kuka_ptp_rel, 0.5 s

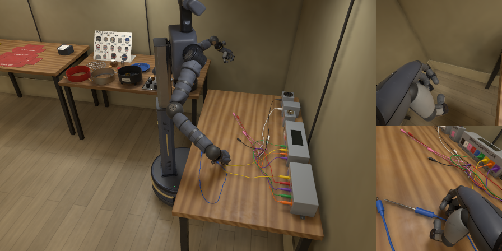R joints -44 44 48 66 103 -84 -79, 144 -596 878, -14 31 -94, 92 40 0, 13, tips 18 27 106, 17 66 108, 6 44 74, -10 40 66, -21 39 60. L joints -11 35 17 128 35 -78 42, 441 350 1024, 14 -31 -94, -91 -42 0, 12, tips 17 -27 107, 17 -66 108, 6 -44 74, -10 -40 66, -21 -39 60. Torso joints 831. Base. Camera -182 -1757 2032, 11 79 -60, 99 -14 -1

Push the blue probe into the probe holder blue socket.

R: PTP_REL {A1 -0.30, A2 -1.70, A3 -1.27, A4 2.28, A5 -0.79, A6 -0.15, A7 -1.48}
R: GRIP(12.7)
